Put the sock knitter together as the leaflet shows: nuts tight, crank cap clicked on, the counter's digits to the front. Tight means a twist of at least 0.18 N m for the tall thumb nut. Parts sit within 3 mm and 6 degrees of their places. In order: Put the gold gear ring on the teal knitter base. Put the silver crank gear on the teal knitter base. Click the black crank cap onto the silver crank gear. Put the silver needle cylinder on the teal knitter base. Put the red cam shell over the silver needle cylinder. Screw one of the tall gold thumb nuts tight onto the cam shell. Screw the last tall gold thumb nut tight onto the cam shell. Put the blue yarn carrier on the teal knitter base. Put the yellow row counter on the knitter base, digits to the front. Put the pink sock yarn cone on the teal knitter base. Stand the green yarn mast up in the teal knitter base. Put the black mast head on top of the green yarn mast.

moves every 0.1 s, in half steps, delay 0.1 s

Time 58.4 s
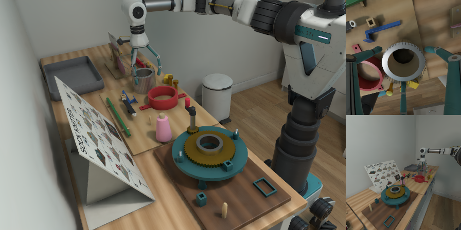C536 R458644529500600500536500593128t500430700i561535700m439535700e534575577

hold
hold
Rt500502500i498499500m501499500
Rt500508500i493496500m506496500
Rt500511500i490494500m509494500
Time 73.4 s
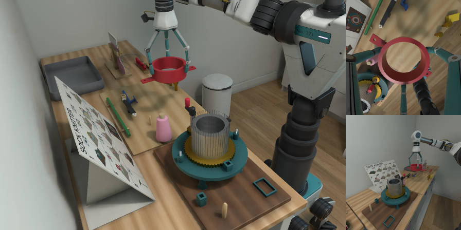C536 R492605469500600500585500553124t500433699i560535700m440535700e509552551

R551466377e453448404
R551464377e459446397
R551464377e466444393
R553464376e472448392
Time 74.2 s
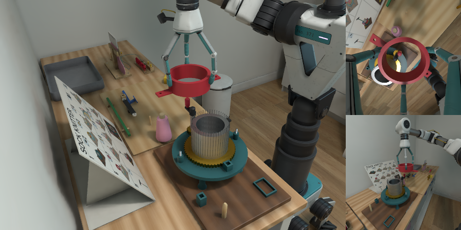C536 R509595427500600500585500553125t500433699i560535700m440535700e498533511

R551468379e503466384
R550482383e506476388
R547500394e507488400
R532532427e500506432
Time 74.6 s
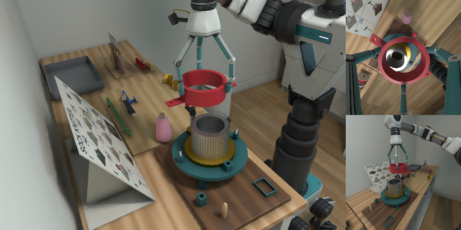C536 R518591406500600500585500553125t500433699i560535700m440535700e499528490

R516556463e492522467
R506560490e486528495
R502546501e486526503
R502526501e492516502
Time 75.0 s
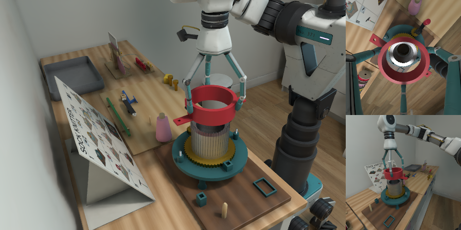C536 R520600399500600500585500553125t500433699i560535700m440535700e498531485

R504512501e495510503
R504504499e499504502
hold
hold
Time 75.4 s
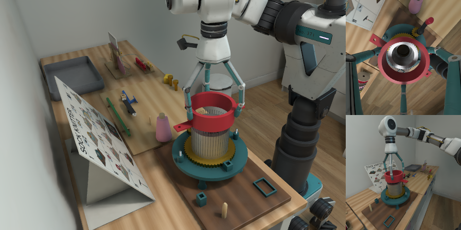C536 R520604399500600500585500553124t500433699i560535700m440535700e497532485

hold
hold
R503500497
R503506497501500498500
R501510498
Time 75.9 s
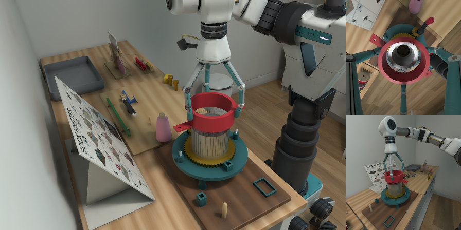C536 R520604399500600500585500553124t500433699i560535700m440535700e497532485

R501512498
R502516500
R504524499
R504536499
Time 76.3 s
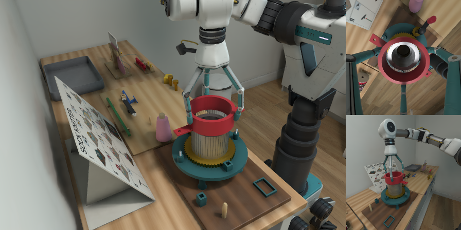C536 R520607399501600500585499553125t500433699i560535700m440535700e496534484

R504544499
R504548499
R504546501
R502540500
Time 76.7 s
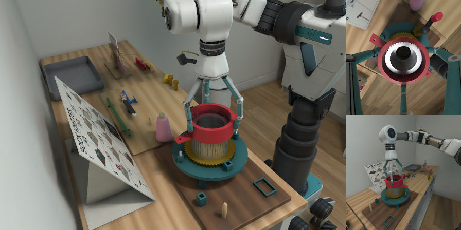C536 R520616399501600500585499553125t500433699i560535700m440535700e495538483

R504532499
R504522499
R504512499m539479498
hold
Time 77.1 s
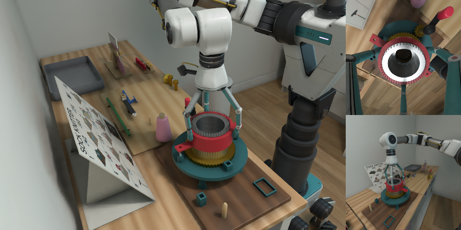C536 R520622399501600500585499553125t500433699i560535700m440535700e494540483

hold
hold
R502500501
R502504501
R502508501499502502500
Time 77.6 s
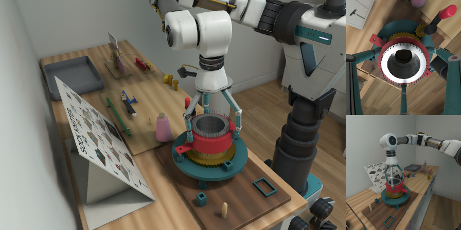C536 R520623399501600500585499553125t500433699i560535700m441536700e494541483

R502508500
R504510499
R504512499500500500500
R504514499
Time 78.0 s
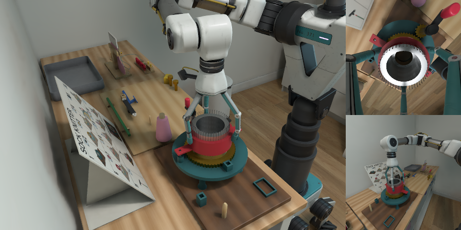C536 R520625399500600500585500552125t500433699i560535700m441536700e493542483

R504514499
hold
hold
Rm538477498
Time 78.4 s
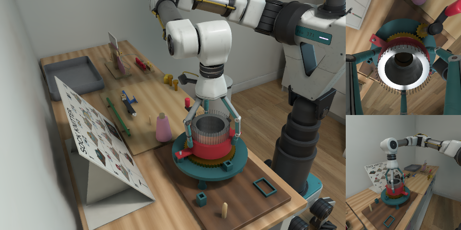C536 R520628399501600500585500552125t500433699i560535700m441536700e493543483

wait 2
R502500500t500515501i480489501m519489501
Rt500501500i500500501m500501500
Rt500499500i501500500m499501500
Rt500498500i501500500m499500500
Rt500498500i501500500m499500500
Rt500498500i502501500m498501500
Rt500491500i507504500m492504500
Rt500491500
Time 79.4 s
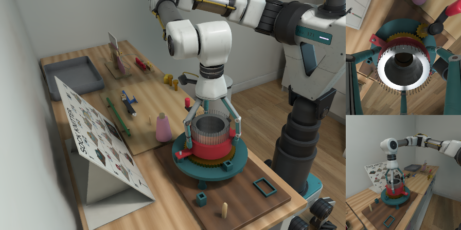C536 R520628399501600500585500552132t500429699i563537700m437538699e493543483

Ri504502500m496501500
hold
R504486499m500499500
R504464499e506480507
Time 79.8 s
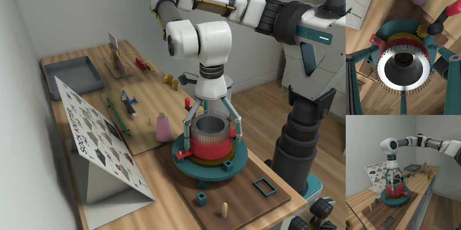C536 R520628399501600500585500552146t500421699i569540700m431540700e493543483

R502440500
R502422500
R502422500
R502430500
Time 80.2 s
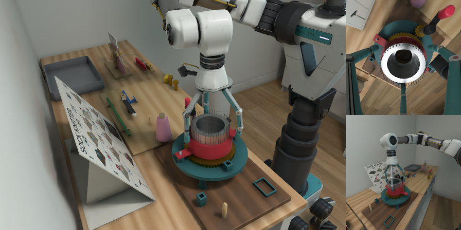C536 R520619399500600499585500552146t500421699i569540700m431540700e495537484

R502450500
R504472499
hold
hold
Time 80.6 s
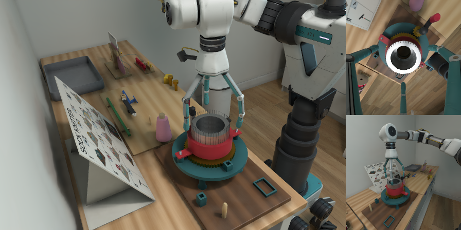C536 R520611399501600500585500552146t500421699i569540700m431540700e496535485

hold
R502476500t500507501i496497500m505497500
R502454501500498500500t500513501i491495500m510494500
R498432519500492500500t500513500i490494500m510494500
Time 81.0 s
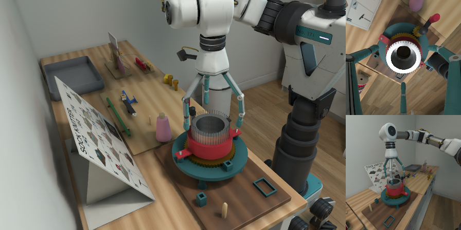C536 R520609399501600500585500552139t500425700i567538700m434538700e496534485

R496430542500484500500t500511500i490494500m510494500
R488454579500472500500t500511500i490494500m511494500
R482486607500462500500t500512500i490494500m511494500e494516606
R478510624500454500500t500511500i490494500m511494500
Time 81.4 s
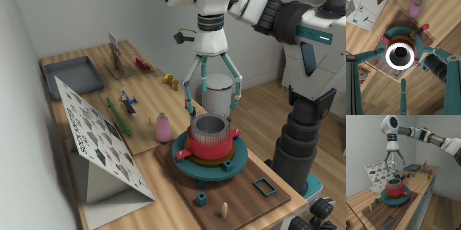C536 R518599407501600499579500562107t500441700i553531700m448530699e496533497

R478520631502452500500t500512500i490494500m510494500
R478520631502450500500t500512500i490494500m510494500
R480520630502452501500t500512500i490494500m510494500
R480520630500452502500t500512500i490494500m510494500e526554636
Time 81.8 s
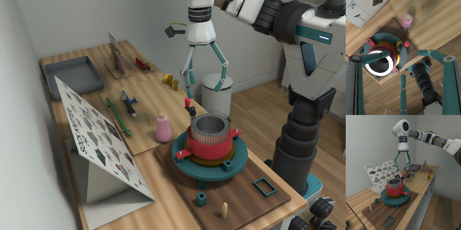C536 R514603430501600499558500581077t500457700i541523700m461522699e496541520

R480520630500452502500t500512500i489494500m510494500e536556635
R478520631502452500500t500512500i489494500m510494500e546558633
R478520631502450500500t500506500i489494500m510495500e555564627
R478520631502450500500t500504500i495497500m505498500e566566628
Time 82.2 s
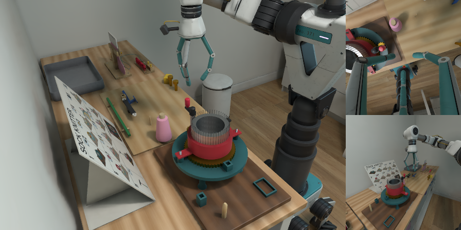C536 R509607453501600499533501595047t500473700i527516700m474515700e503551543

R480520630502452501500m501500500
R480520630502452501500t500508498i494496498m506496498
R479520628502452501500t500501500i498499500m501499500
R477520629502450500500t500499500
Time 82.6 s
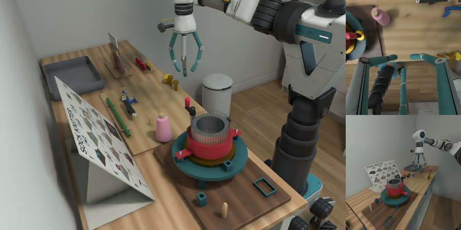C536 R505611475500600499504500600033t500478699i521512699m480512699e517562563

R478520631502450500500
R478520631502450501500
R478520631500452502500e604566566
R477524629500452502500e601566554
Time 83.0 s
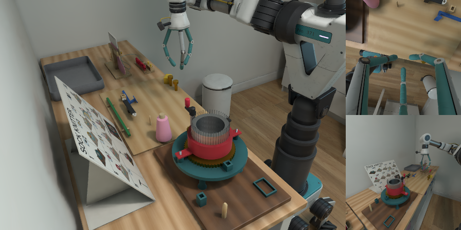C536 R500615498501600500475501597037t500475699i521512700m479513699e534573577

R480532622500454500500e600554550
R484558598502462500500e595526543
R490586570502472501500
R495598538502484501500
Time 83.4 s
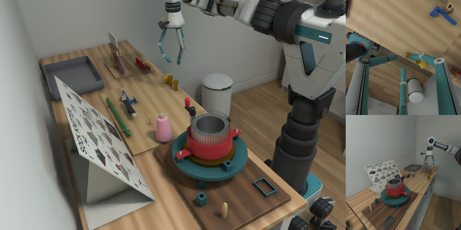C536 R497622518501600499451501587037t500475699i521512700m478513699e550579584

R500592516
R503572503
R504550499
R501528498e513488503
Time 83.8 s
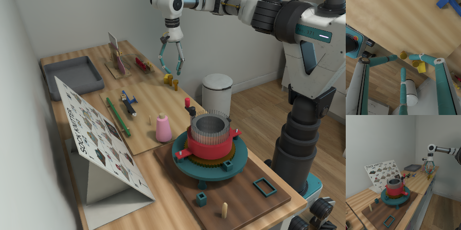C536 R496638522501600500447501585037t500475699i521512700m478513699e555580586

R502516500
hold
hold
hold
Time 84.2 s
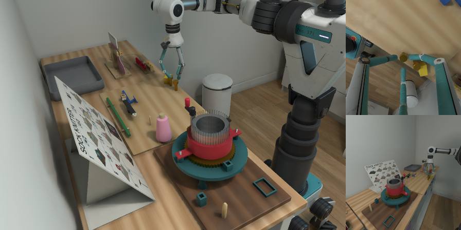C536 R496641522500600500447500585037t500475699i521512700m478513699e556578587

R503514497
R503530497500500502500
R504540499
R502536500
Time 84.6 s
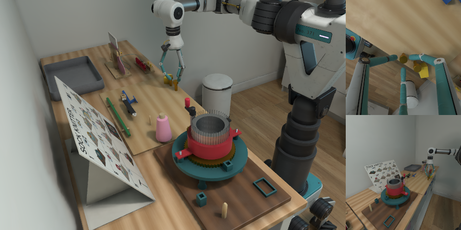C536 R496645521500600500447500585037t500475699i521512700m478513699e556578587

R502524500
R502510500
hold
hold
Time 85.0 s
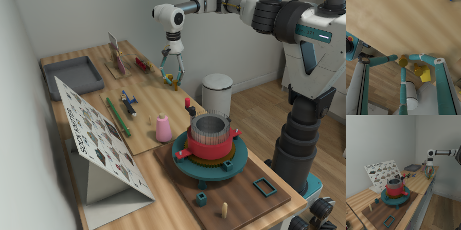C536 R496649522500600500447500585037t500475699i521512700m478513699e556578587

Rt500502500i497499500m502499500
Rt500508500i492496500m507496500
Rt500501500i498499500m501499500
Rt500506499i493495498m508496498
Rt500502500i498498500m502499500
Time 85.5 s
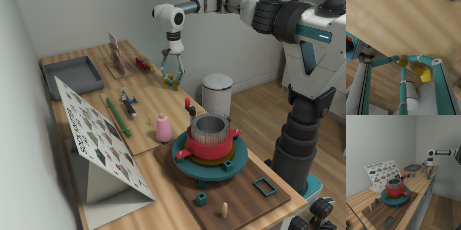C536 R496649522500600500447500585027t500479699i516509699m483510699e557578587

Rt500504500i496498500m503498500
Rt500502499i496498499m503498499
Rt500508497i488493495m511493496
Rt500514495i481489492m519489492
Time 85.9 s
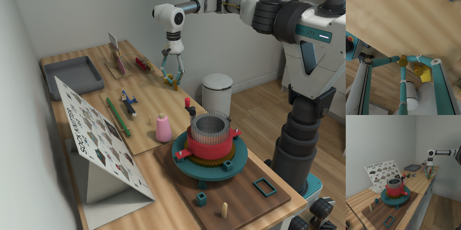C536 R496648522500600500447500585022t500482699i514508699m485509699e557578587

Rt500515495i481489492m520489492
R504494499
R504474499
R502450500
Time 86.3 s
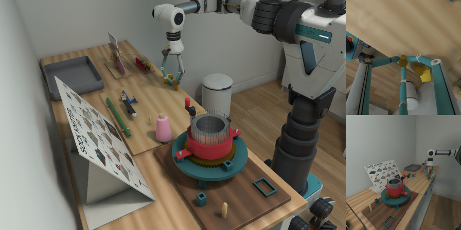C536 R496648522500600500447500585020t500483698i513508699m486509699e557578587

R501416498e493502497
R501392496e482504494
R503374485500494500500e469500491
R503370468500486500500e448486481
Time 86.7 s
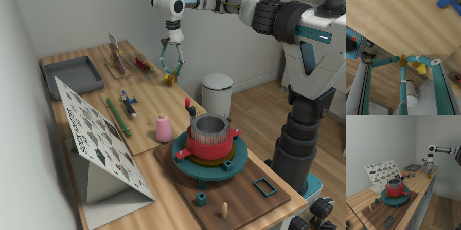C536 R496632521499600500447500584020t500483698i513508699m486509699e554578586

R505388435502470500500e419476470
R504414403502458500500e399470456
R504440378502446500500
R505454365500442500500
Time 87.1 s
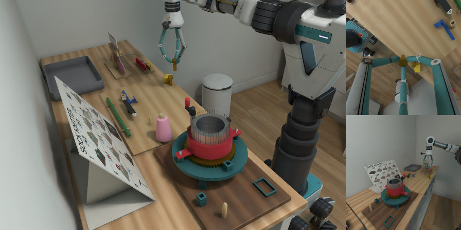C536 R496615507499600500429499571020t500483698i513508699m486509699e538573579

R506462363500438500500
R506464361500438498500
R506466361500438498500
R504466361500438500500e405458401
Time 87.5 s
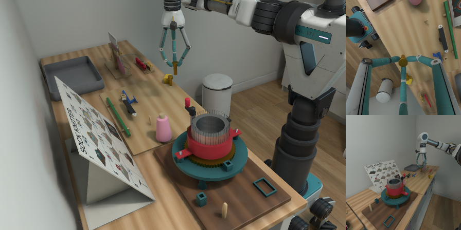C536 R496609483500600500409500541020t500483698i513508699m486509699e517566564

R506466361498438500500e414458397
R506464363498438500500e423458391
R506466363498438500500e429464383
R504464361498438500500t500513496i482488492e436468378
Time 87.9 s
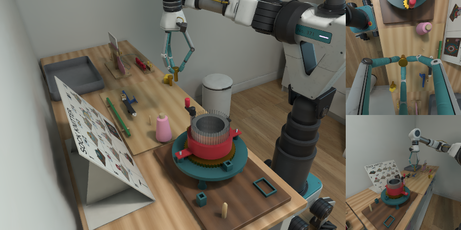C536 R497604459500600500400500504020t500483698i513508699m486509699e502558543

R506464361498438500500e445468373
R506464363498438500500e456468377
R506466363498438500500
R504466363498440500500
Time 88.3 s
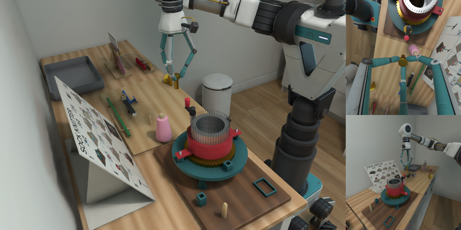C536 R497598436500600500405500468020t500483698i513508699m486509698e493552520

R504466363499440502500
R504466363499438502500
R506466363498438500500
R506468363498438500500
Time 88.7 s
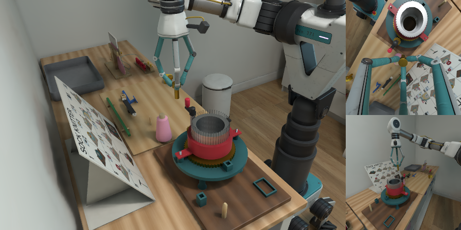C536 R498593412500600500424500436020t500483698i513508699m486509698e491548496

R505486365498440500500
R505514375499444502500
R505558408499458502500
R504596446499474502500e505498476
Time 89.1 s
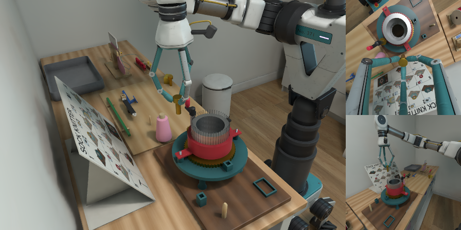C536 R498594390501600500449500414020t500483698i514508699m486509698e493548475

R503612479e497504505
R501602496
R504580501
R500556500
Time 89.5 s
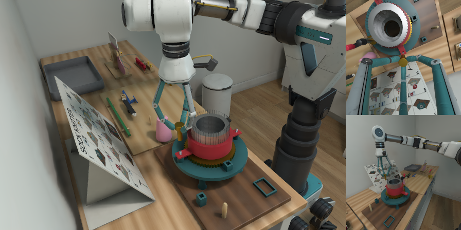C536 R498613387500600500453500412020t500483698i514508699m486509698e492550476

R504532499
R504518499
hold
hold
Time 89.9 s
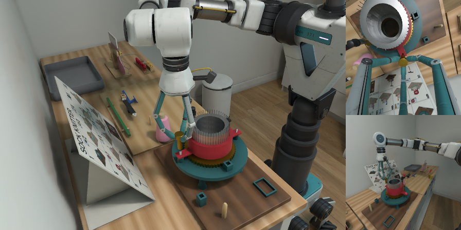C536 R498618387500600499453499412020t500483698i514508699m486509698e491553476

hold
hold
R504506501500500502500
R504514501501500504500
R504518499
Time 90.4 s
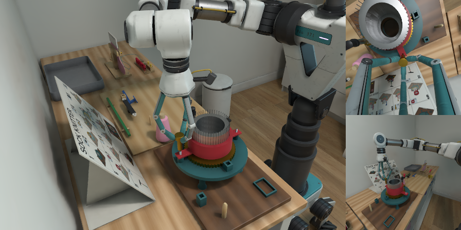C536 R498619388499600499453499412020t500483698i514508699m486509698e491553476

R504514499
R504512499
R504512499
hold
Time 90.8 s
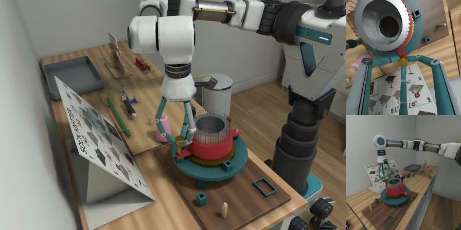C536 R498622388499600500453499412020t500483698i514508699m486509698e491554476

hold
hold
R502500500503506495500
R500500498506512490500
R497500497511520485500i481489492m519488492
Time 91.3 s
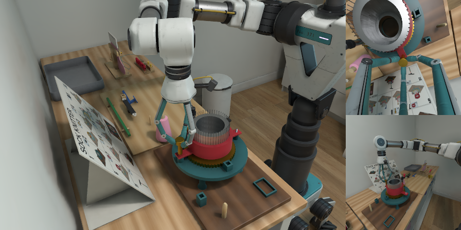C536 R498622388500600500451500413020t500483698i514507699m486509698e491555475

R497498497512524481500
R497498497514528480500
R498498499514526480500
R500498498512522483500i480490492m517488493
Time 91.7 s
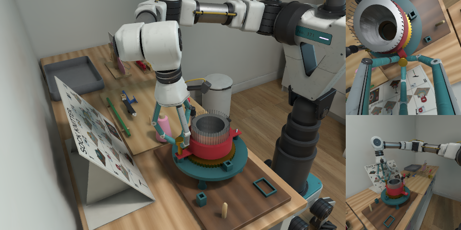C536 R498622387511599507440512421020t500482699i514507699m487508698e492557471

R500498500509524487500
R502498500514552497500
R504498501520586506500
R504498501525614510500e504486493
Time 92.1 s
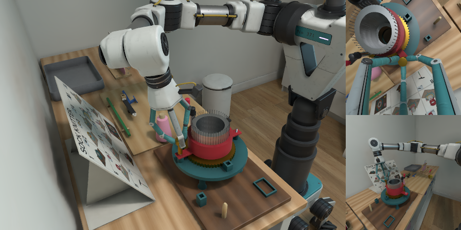C536 R498622387519598510425521437020t500482699i514507699m487508698e492558469

R504498501526626512500
R504498501526628512500
R504498501526628512500
R504498499528628512500
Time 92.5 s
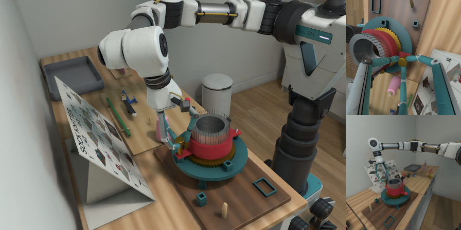C536 R498622388519598510402519506020t500482699i513507698m486508698e493555469

R506498499528630514500e505482495
R506498499528630514500i481491493m518488492
R506498501528628514500
R506498501528628512500
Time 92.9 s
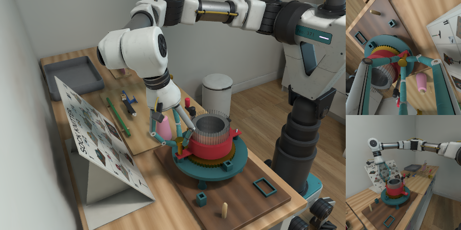C536 R497622388520597511433505574020t500483698i513508698m485509699e494552469

R504498499528628512500e504486501
R504498499528628512500i482489493m519486491
R506498499528628514500
R506498499528628514500e508476498
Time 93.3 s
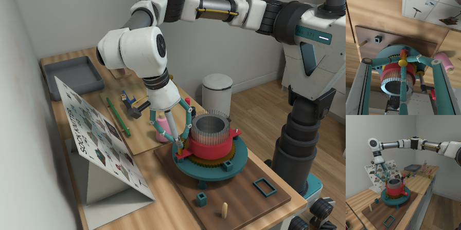C536 R498622388521597511503489599020t500484698i513509698m485509699e494549469

R506498499528628514500
R504498499528628512500t500511497i480488492
R504500499528628512500
R504500499528628512500
